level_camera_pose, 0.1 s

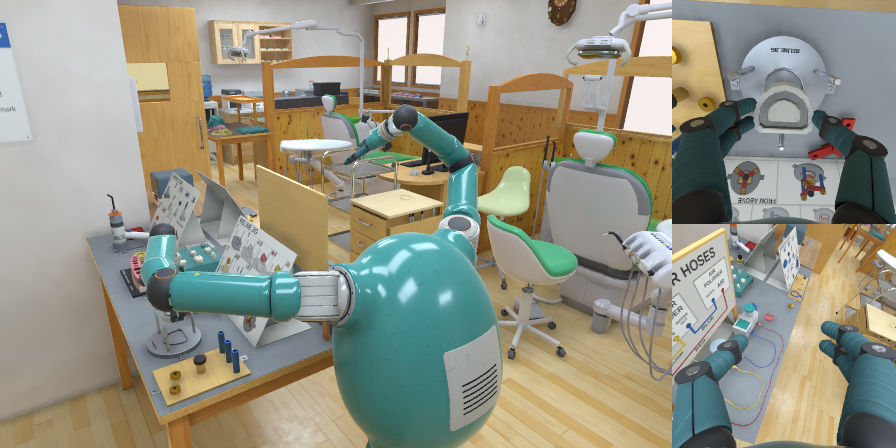R 65 299 1450, -54 56 63, 57 -31 76, 81, tips 0 -50 146, 12 48 147, -12 48 147. L -479 701 1173, -1 100 0, -55 0 84, 61, tips 0 39 145, 12 -37 147, -12 -40 147. Base. Camera 801, 0 35 94, 100 1 0
R516575613446556563557469576081t500500500i500500500m500500500 L380675543499600500445500584061t500500500i500500500m500500500 B500500500

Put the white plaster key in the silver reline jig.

L380685543500600500446500584046t500486498i500510499m500512499
